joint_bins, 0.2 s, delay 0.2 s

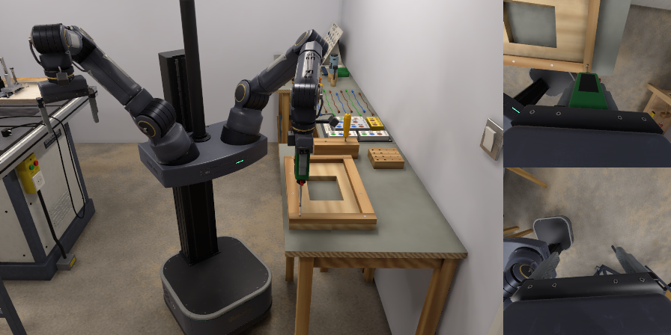R joints -30 -28 -41 91 -39 104 -20, 206 -485 401, 0 0 -100, 0 -100 0, 110. L joints -1 47 35 77 -44 78 99, 530 67 228, 0 1 -100, 82 -57 0, 42. Torso joints 587. Base. Camera 1305 -619 810, -73 47 -49, 56 83 -2

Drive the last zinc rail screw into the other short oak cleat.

128 128 128 128 128 128 128 255 129 131 125 131 126 121 129 74 128 128 128 128
